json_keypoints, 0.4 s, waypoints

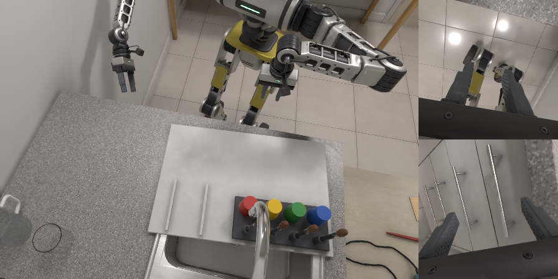R 486 -317 114, 59 55 -60, 59 21 78, 85. L 324 208 267, 0 0 -100, 33 -94 0, 39. Base. Camera 920 299 1011, -41 -22 -89, -52 85 3
{"right": {"points": [415.6, -382.3, 185.7, 454.9, -327.8, 73.1, 517.2, -305.4, 155.0]}, "left": {"points": [324.0, 208.3, 386.7, 333.7, 180.4, 266.7, 313.9, 236.0, 266.7]}, "base": [0.0, 0.0, 0.000]}

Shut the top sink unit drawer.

{"right": {"points": [395.6, -387.6, 213.0, 421.7, -338.8, 93.1, 495.4, -312.1, 170.8]}, "left": {"points": [323.8, 207.6, 387.1, 333.7, 180.3, 267.0, 313.9, 236.0, 267.2]}, "base": [0.6, 0.0, 0.000]}
